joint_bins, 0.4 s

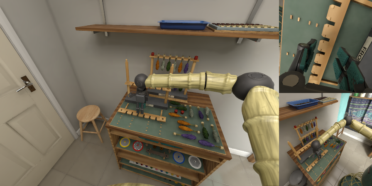R joints 100 16 77 99 98 78 -6, 684 126 87, -1 0 -100, 100 -6 -1, 52. Torso joints 644. Camera 135 18 647, 78 17 -60, 21 -98 0

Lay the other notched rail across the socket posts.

123 128 123 128 122 123 128 118 128
